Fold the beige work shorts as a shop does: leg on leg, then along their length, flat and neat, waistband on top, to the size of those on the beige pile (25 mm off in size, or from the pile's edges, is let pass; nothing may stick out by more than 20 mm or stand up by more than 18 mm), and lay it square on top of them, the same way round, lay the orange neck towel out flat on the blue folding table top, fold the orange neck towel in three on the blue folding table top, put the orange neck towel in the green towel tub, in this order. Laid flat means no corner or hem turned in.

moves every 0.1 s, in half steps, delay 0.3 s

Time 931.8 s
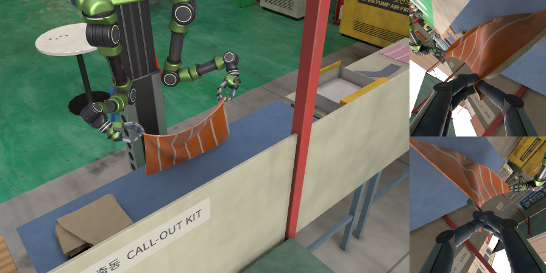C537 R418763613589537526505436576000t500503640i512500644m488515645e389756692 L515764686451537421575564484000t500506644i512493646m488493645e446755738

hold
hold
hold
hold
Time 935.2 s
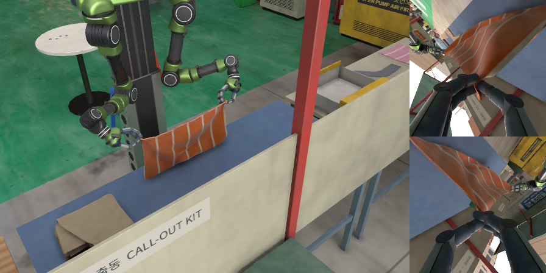C537 R415773613589539526507434575000t500503640i512500644m488515645e390756693 L517773690451539422574566487000t500506644i512493646m488493645e446755737

R525550464506504509500 L526552466511498503500
R527548464506502509500 L527550464511498503500
R529548461506502509500 L529548461511498503500
R531548461506502509500 L531548461512498505500
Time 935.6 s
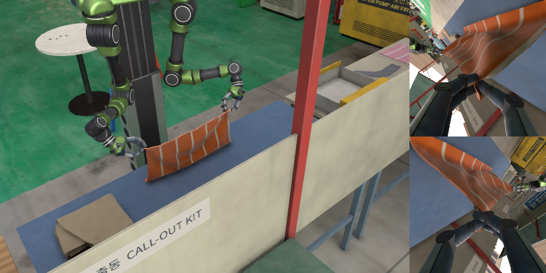C537 R419782607587542526511433573000t500503640i512500644m488515645e387756690 L521782684452542423573568491000t500506644i512493646m488493645e450756739

R531548461507502511500 L531546461510498506500
R531546461507502511500 L531546461510498506500
R530546459507502511500 L531546461511498503500
R529546461509502510500 L529546461511498503500
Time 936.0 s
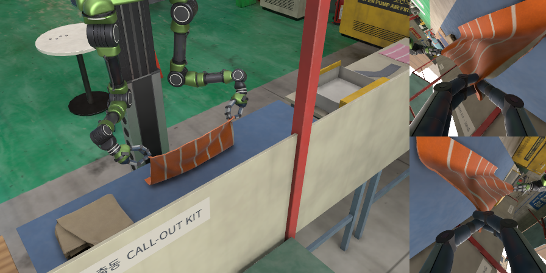C537 R424790601585545527514430570000t500503640i512500644m488515645e384758684 L525790678451545425572570496000t500506644i512494646m488493645e456757740

R528546459509502510500 L529546461512498505500
R529546461509502510500 L529546461512498505500
R529546461509502510500 L531546461514498505500
R529544461509502510500 L529546461514498505500
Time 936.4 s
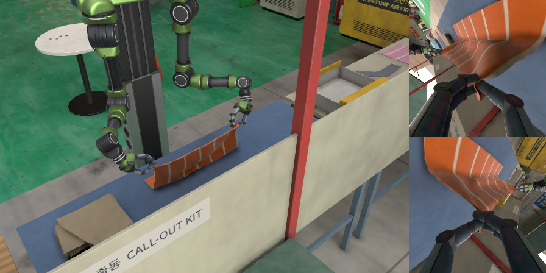C537 R430799594583549529519428566000t500503640i512500644m488515645e383759674 L531799671450548428569572501000t500506644i512494646m488493645e466759739

R529544461509502512500 L529546461514498506500
R529544461509502512500 L529544461514498506500
R529544461508502512500 L529544461514498506500
R529544463509502510500 L527544464514498505500
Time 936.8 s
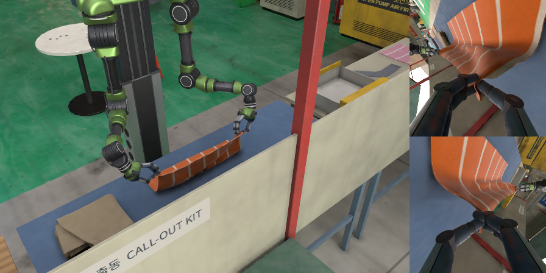C537 R435806587580551531524425562000t500503640i512500644m488515645e384759665 L536806664449552431567574506000t500506644i512494646m488493645e475759735

R527544464509502512500 L527544464514498505500
R527544464509502512500 L527544464514498506500
R525544464510502514500 L527542464514498506500
R527542464510502514500 L527542464514498506500
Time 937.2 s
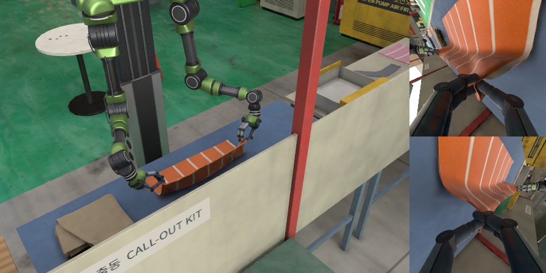C537 R439814581577554533529424558000t500503640i512500644m488515645e386758656 L541814658447555435564576513000t500506644i512494646m488493645e483758730

R527542464510502514500 L525542464516498506500
R526540466509502512500 L526542466516498506500
R525540468509500512500 L525540468516498506500
R521538469509500512500 L523536469514500506500
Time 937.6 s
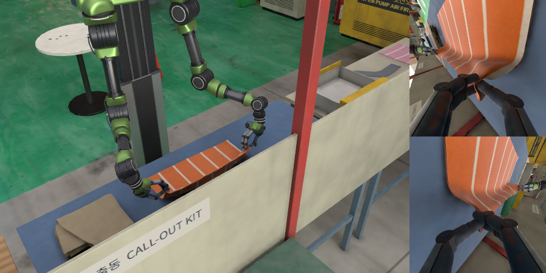C537 R444821575573558536535423553000t500503640i512500644m488515645e389755645 L545821652446557439561577519000t500506644i512494646m488493646e493755724

R519534472509500512500 L520534474514500505500
R518530476508502512500 L518530476513500503500
R517526479505502511500 L515526479513498503500
R514522482505502509500 L514522482511498501500
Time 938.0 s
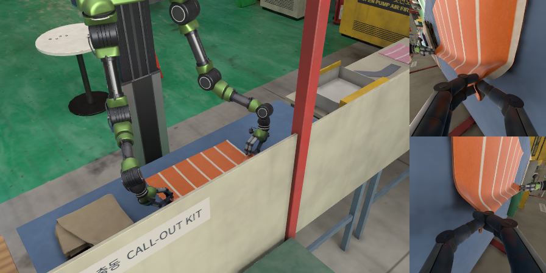C537 R447827570570560539539422549000t500503640i512500644m488515645e393752636 L549827647444560443558578525000t500506644i512494646m488493646e500752719

R510518485505500509500 L510518485509498502500
R509514489504500507500 L508514490507500502500
R506510492 L506510492506500500500
R503506495501500504500 L505506495504500501500
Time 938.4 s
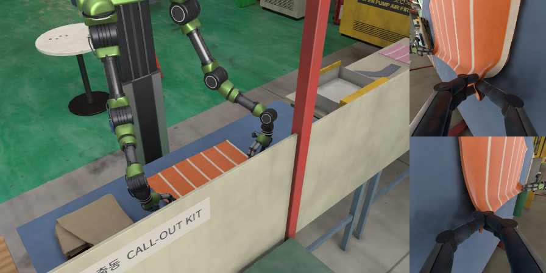C537 R451832566567562541544423545000t500503640i512500644m488515645e398746625 L552832643443563447556577531000t500506644i512494646m488493646e510746711

hold
hold
hold
hold
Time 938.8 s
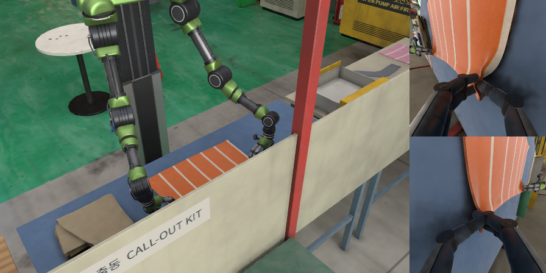C537 R452834564565564542546423544000t500503640i512500644m488515645e400743621 L553834642442564449555577533000t500506644i512494646m488493646e513743708

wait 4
R499496502i500481488 L499496502
R499494502t500511492i500490493m500486494 L499494502t500480487i500515492m500516492
R499492502t500489502i500510500m500500499 L499492502t500502497i500496498m500497498
R499492502t500475504i500524502m500511501 L499492502t500520501i500481501m500481501
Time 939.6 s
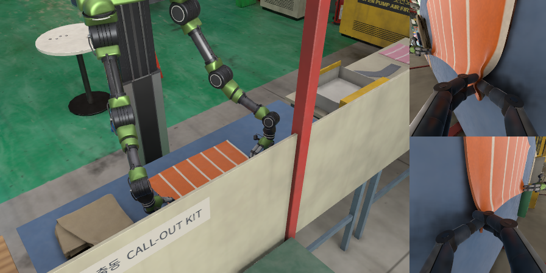C537 R452834564564564542547424544000t500503640i512500644m488515645e400743621 L553834642442564449555576533000t500506644i512494646m488493646e513743708

R499492502t500468506m500514502 L497492503t500524502i500478501m500478501
Rt500472505i500521503m500513502 Lt500522502i500481501m500481501
R499492502t500487501m500506500 L497492503t500509501i500492501m500492501
Rt500497500m500502500 L499492502t500502500m500498500
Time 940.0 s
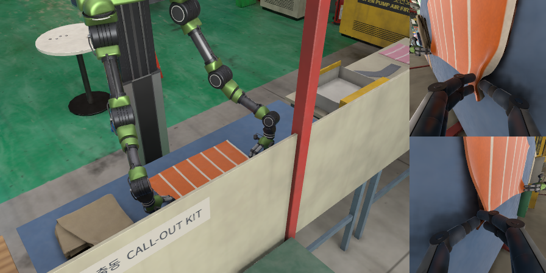C537 R452833564564564542547424544020t500483644i512517645m488522646e399744622 L553834642442564449555576534025t500521645i512479646m488479646e513744708

R499492504i500502500 L499492502m500501500
R497492503 L501492502i500501500
R493494498 L506494507t500499500
R485498492 L511498511
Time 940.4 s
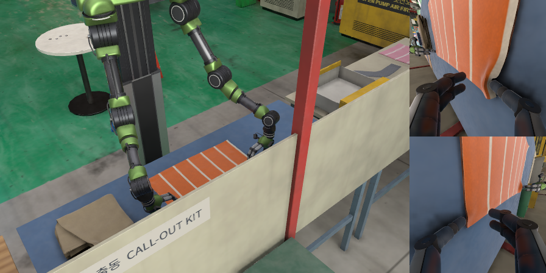C537 R452833565564564542547424544041t500471645i512528647m488528647e399744622 L553833642442564449555576534041t500530645i512471647m488471647e512744709

R477498485 L519498518
R472496483 L524496520
R470492481 L527492522
R470486481 L527486524
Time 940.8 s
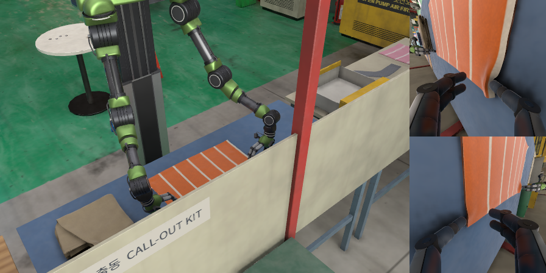C537 R450832563564564542547424544041t500471645i512528647m488528647e399744622 L555832643442564449555577533040t500529645i512472647m488472647e513744709

R472478481 L525478522
R475470484 L522470519
R480460489 L517462516
R484458494 L512458513
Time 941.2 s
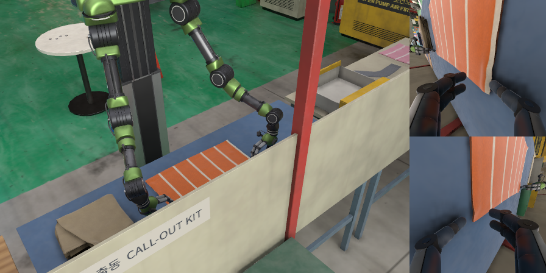C537 R446831560565564542547424544041t500471645i512528647m488528647e397743619 L559831646442564449555577533040t500529645i512472647m488472647e515743710

R491466496 L506466509
R494480500
hold
hold
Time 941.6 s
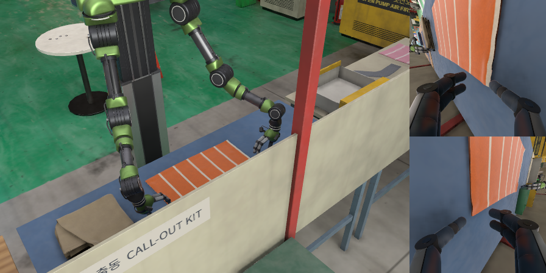C537 R443825558564564542547424544041t500471645i512528647m488528647e395744621 L562825648442564449555576534040t500529645i512472647m488472647e514744712

hold
hold
R499492502 L499492502
R499480502e501480496 L499480502e501480498
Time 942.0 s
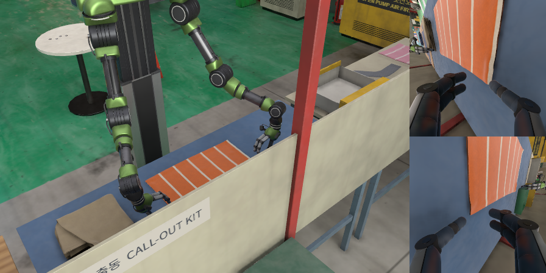C537 R443824558564564542547424544041t500471645i512528647m488528647e395744621 L562824648442564449555576534040t500529645i512472647m488472647e514744712

R499464502e503462495 L499462502e501464498
R501450502e502446493 L499450502e503448497
R501450502e502444493 L497450503e505444496
R499464502e502458493 L497464503e505458496
R499480502
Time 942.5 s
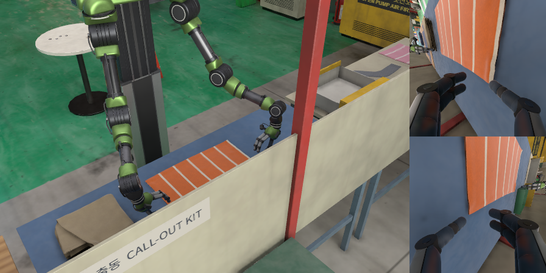C537 R443822558564564542547424544041t500471645i512528647m488528647e395743621 L562822648442564449555576534040t500529645i512472647m488472647e514743712

hold
hold
hold
hold
